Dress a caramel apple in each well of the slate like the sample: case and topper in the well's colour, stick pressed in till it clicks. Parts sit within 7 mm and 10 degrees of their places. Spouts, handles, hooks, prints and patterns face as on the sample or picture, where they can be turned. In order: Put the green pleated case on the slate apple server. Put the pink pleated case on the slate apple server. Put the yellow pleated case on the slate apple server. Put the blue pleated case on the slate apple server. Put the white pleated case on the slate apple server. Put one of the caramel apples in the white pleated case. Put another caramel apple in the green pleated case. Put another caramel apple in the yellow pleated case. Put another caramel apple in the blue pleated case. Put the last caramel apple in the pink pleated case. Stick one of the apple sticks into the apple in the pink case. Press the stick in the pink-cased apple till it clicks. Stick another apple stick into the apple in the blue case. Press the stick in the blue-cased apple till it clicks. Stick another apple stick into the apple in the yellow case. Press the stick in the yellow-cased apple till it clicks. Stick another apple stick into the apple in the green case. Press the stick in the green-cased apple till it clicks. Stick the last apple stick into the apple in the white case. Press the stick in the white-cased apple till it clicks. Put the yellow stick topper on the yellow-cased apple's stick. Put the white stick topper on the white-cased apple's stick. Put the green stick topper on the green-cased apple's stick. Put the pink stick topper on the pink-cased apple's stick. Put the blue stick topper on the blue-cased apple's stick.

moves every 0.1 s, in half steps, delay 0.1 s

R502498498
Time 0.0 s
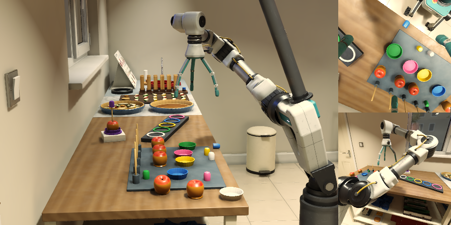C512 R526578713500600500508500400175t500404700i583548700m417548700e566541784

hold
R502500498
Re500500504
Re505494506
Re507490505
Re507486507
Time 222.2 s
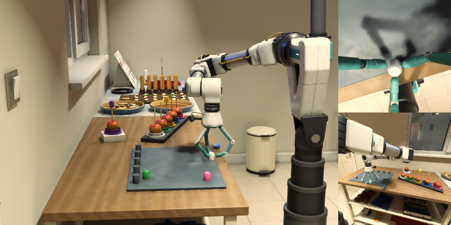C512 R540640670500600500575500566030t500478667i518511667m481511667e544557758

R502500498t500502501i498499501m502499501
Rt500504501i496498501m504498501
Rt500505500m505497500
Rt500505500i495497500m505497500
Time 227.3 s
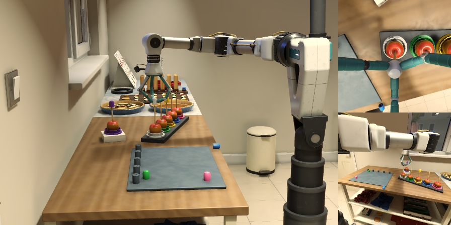C512 R483602751500600500575500566019t500484666i514508667m487508667e566536784

R502534498
R502532498
R502526498
hold
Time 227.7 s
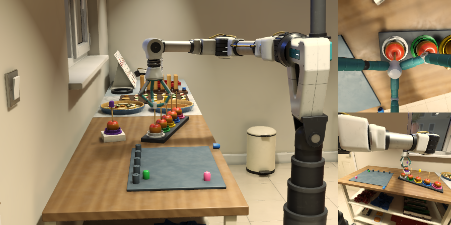C512 R483607751500600500575500566019t500484666i514508667m487508667e567538784

hold
hold
hold
R502502500t500505498i492495496m507496496
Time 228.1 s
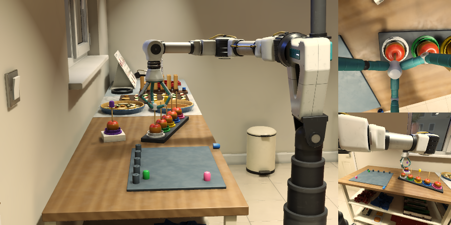C512 R483608751499600500575501566019t500484666i514508666m487508667e567538784

R502498500t500504499i494497498m505497498
Rt500501500i498499500m502499500
Rt500499500i501500500m500500501
R502498498i501500500m499500500
Rt500498500i501500500m499501500
Rt500498500i502501500m498501500
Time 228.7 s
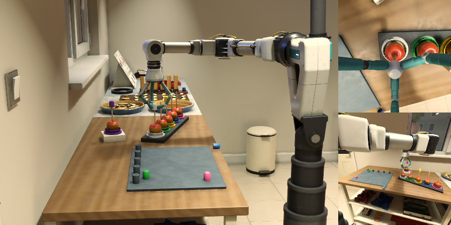C512 R483608752500600500575500566022t500483666i515509667m486509668e567538784

Rt500494500i505503500m494504500
Ri505503500
Rt500497501m496502500
Rt500499501
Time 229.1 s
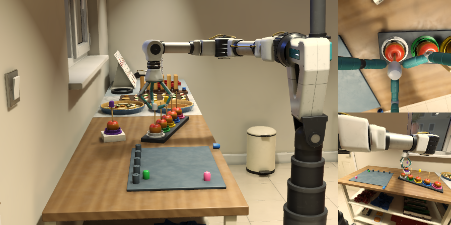C512 R483608752500600500575500566034t500477666i520512667m480512668e567538784

R502494498
R502478498
R503458494t500498500i502501500m498501500
R501442468500506500500
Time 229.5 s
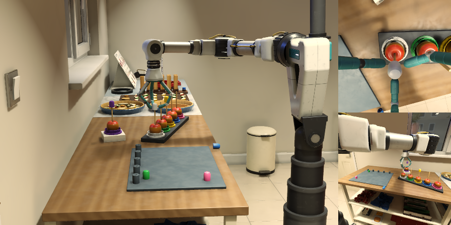C512 R483606751500600500575500566037t500475667i521513667m479513668e567537784

R502436434500512500500t500498500
R498446396500518500500
R497460370500520500500
R496474354500522500500
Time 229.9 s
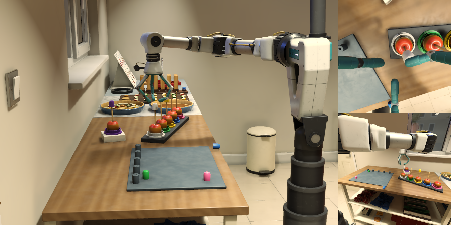C512 R483598739500600500580501561040t500474667i523513667m477513668e561535780

R497486346500522500500e434496444
R497492344500522500500e432496438
R497496342500522500500
R497498342500522500500
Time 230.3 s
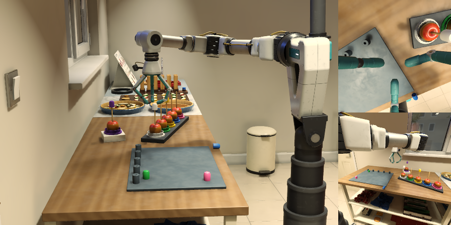C512 R482596715500600500586500551040t500474667i523513667m477513668e550534771

R497498344500522500500
R497496344500522500500
R497496344500522500500
R497500344500522500500
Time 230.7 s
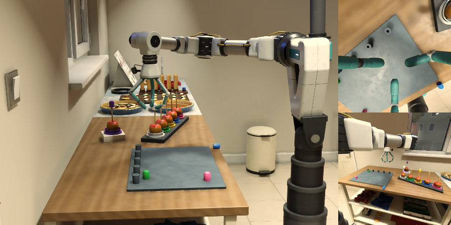C512 R481596691500600500592500540040t500474667i523513667m477513668e539534757

R497504344500522500500
R497512344498522500500
R497522346498522502500
R497534348498522502500
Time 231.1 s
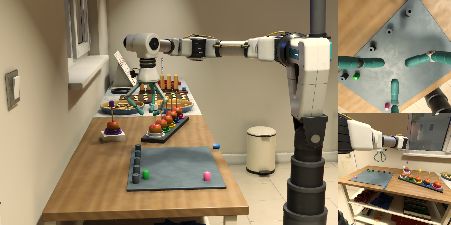C512 R480598667500600500596500529040t500474667i523513667m477513668e530535739

R498546352500522502500
R498560358500522500500
R498568359500522500500
R499574363500522500500
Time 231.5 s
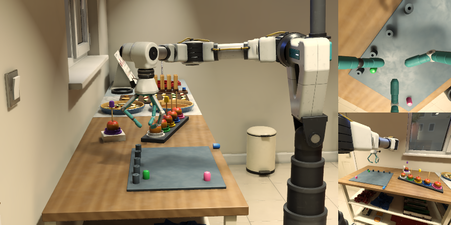C512 R479606644501600500599499517040t500474667i523513667m477513668e525539720

R499580369500522502500
R499592386500522502500
R499598408498520502500
R500592440498518502500
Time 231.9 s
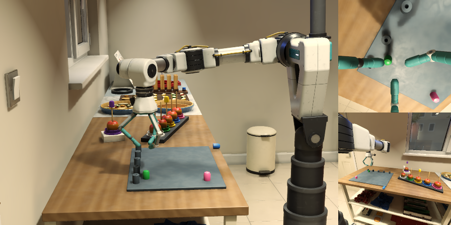C512 R479620626501600501600499505040t500474667i523513667m477513668e524546702

R501574466498514502500
R503546486
hold
hold
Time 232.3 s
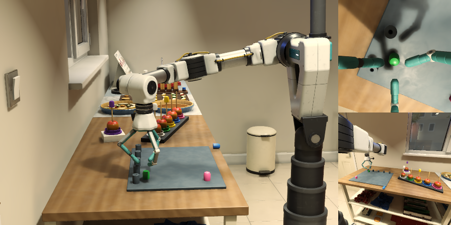C512 R478630622500600500600500499040t500474667i523513667m477513668e524550698

R502500498
hold
hold
R502510498
R500524498t500503500i498499500m503498500
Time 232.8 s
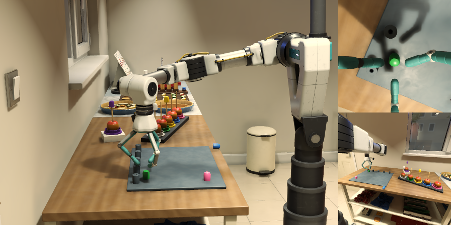C512 R478630622500600500600500499040t500474667i523513667m477513668e525551698

R500540498t500501500i499499500m502499499
R500546498t500504498i495497498m505497497
R502546500t500501500i500500501m501500500
R502538500t500502499i498499499m502498499
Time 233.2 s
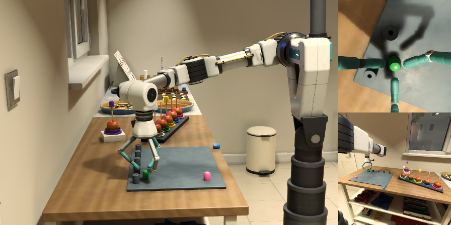C512 R478637622500600500600500499032t500477666i519511667m481511666e525554697

R502524500t500501501i500500501m500500501
Rt500501500i498499499m501499500
Rt500503499i495497499m504498499
Rt500501500i499499500m501500500
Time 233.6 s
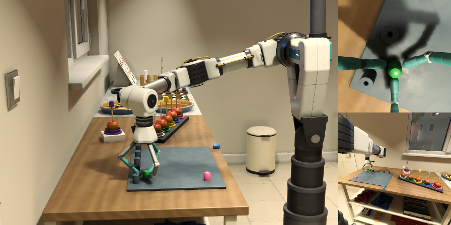C512 R478640622500600500600500499028t500479666i517510666m483510666e526556697

Rt500503499i497498499m503498499
Rt500503501i497499501m503498501
Rt500503501i497498501
Rt500503501i497498501m499501501
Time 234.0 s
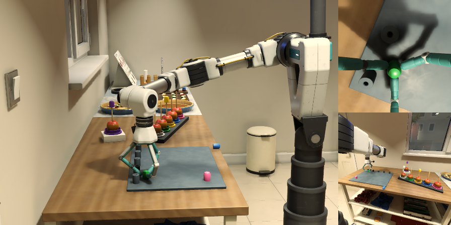C512 R478640622500600500600500499021t500482667i515508667m486508667e526556697

Rt500501499i498499499m501499499
Rt500503497i496498497m504497497
Rt500501498i498498498m504498498
hold
Rt500501500m502499500
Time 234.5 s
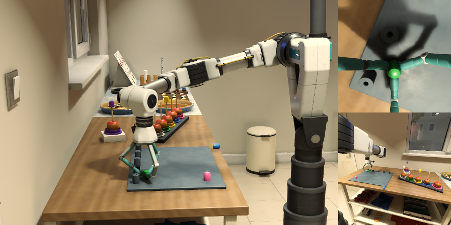C512 R478640622500600500600500499021t500482666i514508667m486508666e526556697

Ri498499499
hold
Rt500502499
hold
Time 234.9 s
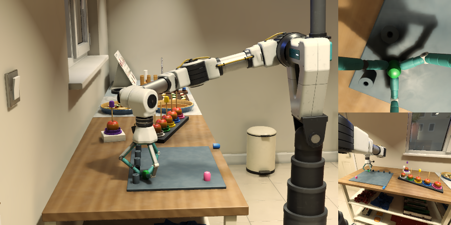C512 R478640622500600500600500499021t500482667i514508667m486508667e526556697

Rm503499499
R502496498
R502480498
R502458500i497498498
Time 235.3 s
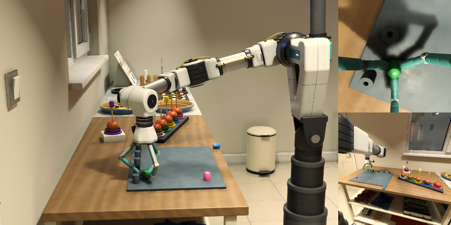C512 R478640622500600500600500499021t500482666i514508667m486508667e526555697

R503422506
R504394516t500502499m503498498
R505372530
R508364545
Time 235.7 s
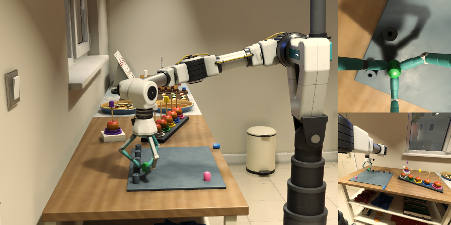C512 R478629623500600500600500499020t500482666i514508666m486508666e524549701

R508366565
R510374583t500503499
R512386599
R513398611
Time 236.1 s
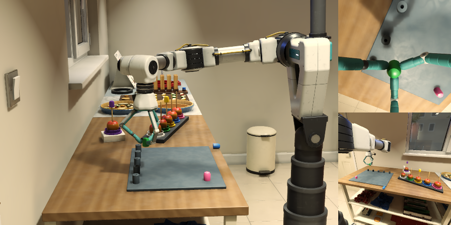C512 R479609633499600499600501499020t500482666i514508666m486507666e524539713

R514408619
R514414623
R515422629
R513430633
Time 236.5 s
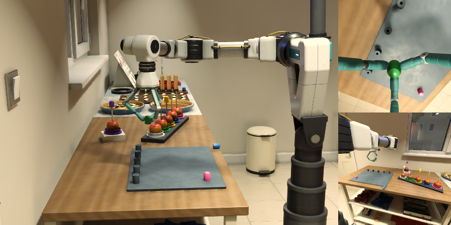C512 R480594652499600499600501499020t500482666i514508666m486507666e527533730

R514442639
R514454643
R516468645
R516480647
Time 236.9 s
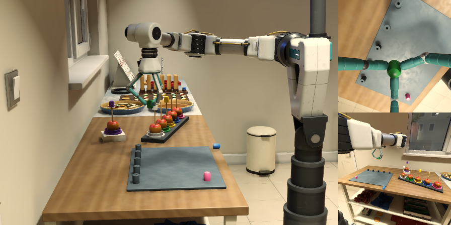C512 R482586674500600499600500499020t500482666i514508666m486507666e534530748

R517488649
R515494649
R515496649
R517498649
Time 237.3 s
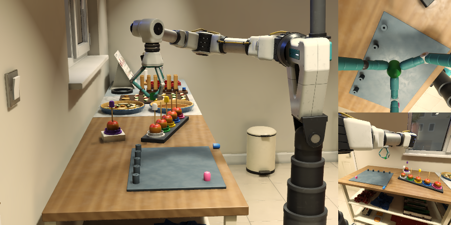C512 R484584698500600499600500499020t500482666i514508666m486507666e544531764

R517498649
R517498651e580500577
R515496649e575496567
R515496649e574496561
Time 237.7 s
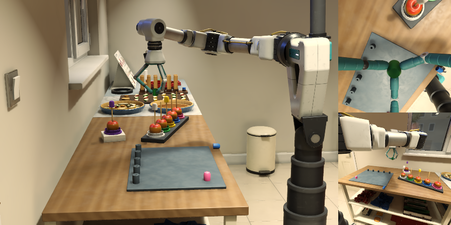C512 R486584721500600499600500499020t500482666i514508666m486507666e556531776

R515498649
R517502651
R517508649
R516514647
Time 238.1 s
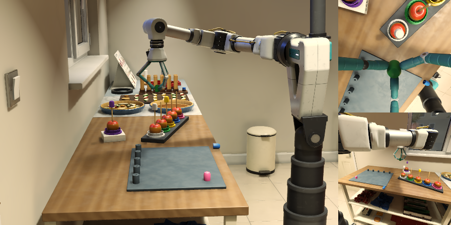C512 R488584745500600499600500499020t500482666i514508666m486507666e568531784

R514522641
R515528631
R512532601
R509534567
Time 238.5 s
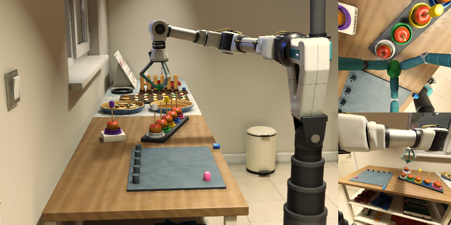C512 R490588767500600499600500499020t500482666i514508666m486507666e576532789

R505524534
hold
hold
hold
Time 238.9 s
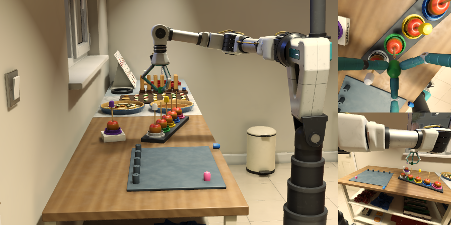C512 R490592774500600500600500499020t500482666i514508666m486507666e577533790

hold
R502514496t500505497i494497497m506497497
R502528496t500507496i493496496m507496496
R502544496i492495496
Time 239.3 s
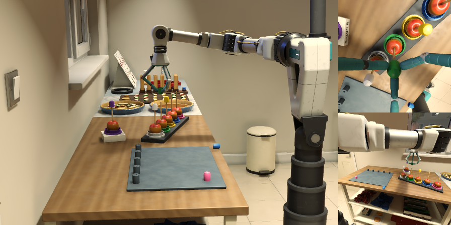C512 R490594774500600500600500499019t500483666i514508666m487508666e577534790

R502550496m507496496
R502546496
R502540498
R502534498
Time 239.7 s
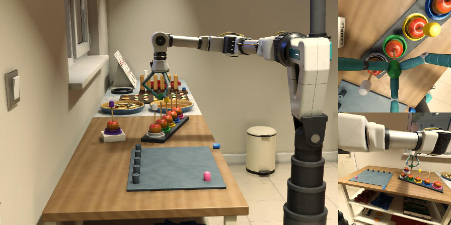C512 R490602773500600500600500499019t500483665i514508666m487508666e578536790

R504534498
R504534498
R502532498
R502526498
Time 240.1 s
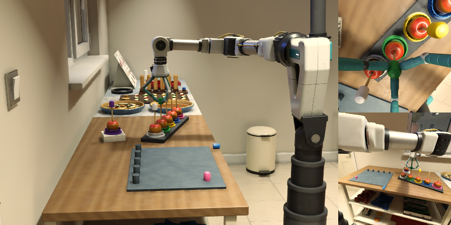C512 R490607773500600500600500499019t500484665i514508666m487508665e578537790

hold
Rt500505498
hold
hold
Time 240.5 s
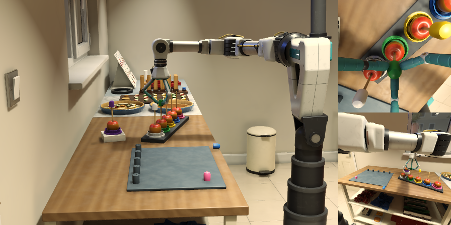C512 R490608773500600500600500499019t500483665i514508666m487508665e578538790

R502502500t500504499i494496497m506497498
R502498500t500503499i495497498m504498499
Rt500501500i498499500m501499500
Rt500500499i500500501m499500500
Rt500499500i501500500
Rt500498500i502501500m499501500
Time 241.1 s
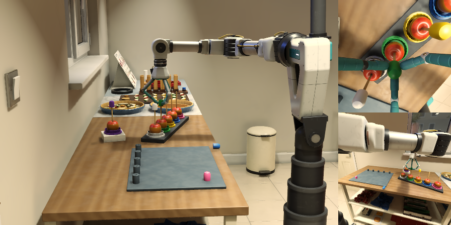C512 R490608773500600500600500499022t500482665i515509666m486508665e578538790

Rt500498500m498501500
Rt500496500i503502500m496502500
Rt500498500m497502500
Rt500498501i504502500m497502501
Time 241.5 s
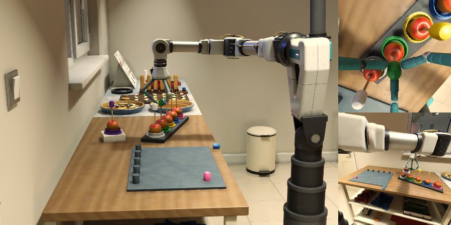C512 R490608774500600500600500499029t500478665i518510666m482510665e578538790

Rt500498502i503502501m497502502
R502492498i502501501
R502478498e500488500
R503460492t500497500i502501500m498501500
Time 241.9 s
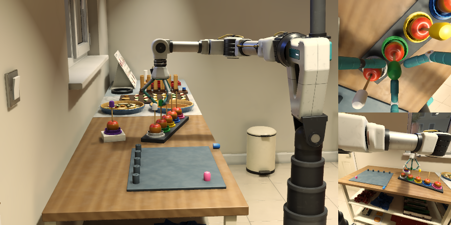C512 R490608774500600500600500499035t500476667i521512667m479512667e578537790

R509442469
R518436440t500498500i502501500m498501500
R527444405
R532458378
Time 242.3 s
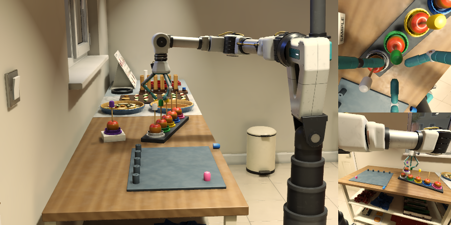C512 R492599767500600500600500499040t500474667i523513667m477513667e578535790

R537476362
R540486353
R540494351
R541496349
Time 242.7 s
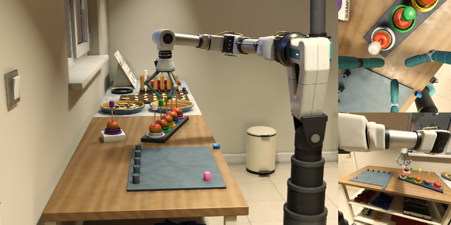C512 R497596745499600500600501499040t500474667i523513667m477513667e574535788

R539498349
R541498349e447500467
R540498351
R540496351
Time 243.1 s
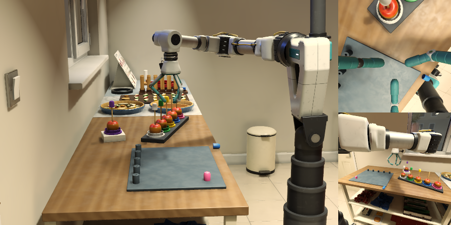C512 R503596722500600500600500499040t500474667i523513667m477513667e566535783

R540496351
R540498351
R542498351
R542498351
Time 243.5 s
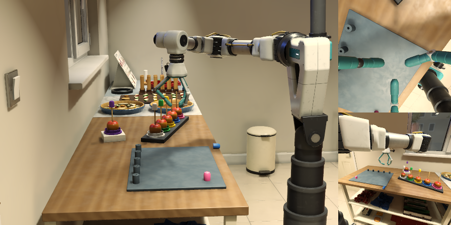C512 R509596699500600500600500499040t500474667i523513667m477513667e554536774

R542498351e421500415
R540500351e423500409
R540508351e426502405
R540514351
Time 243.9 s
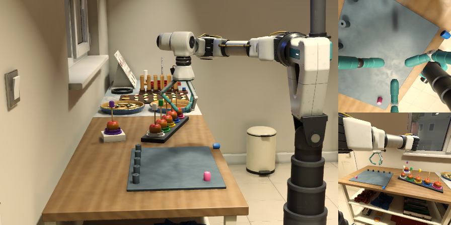C512 R515597676500600500600500499040t500474667i523513667m477513667e541536759

R540524353
R540534355
R538544360
R537552362
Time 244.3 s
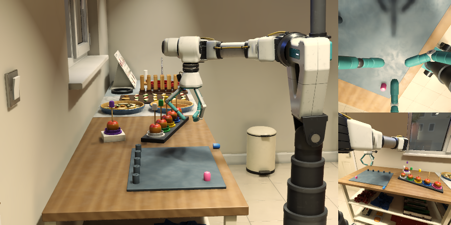C512 R521602654500600500600500499040t500474667i523513667m477513667e531538741

R537558364
R537562364
R537566366
R535568370
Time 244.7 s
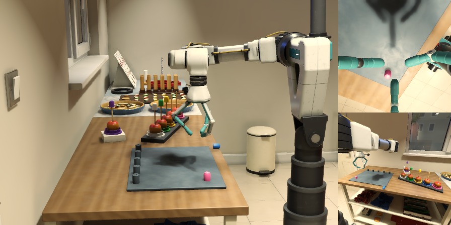C512 R526611633500600500600500499040t500474667i523513667m477513667e525544721

R531580386
R527588407
R518584440
R511570465
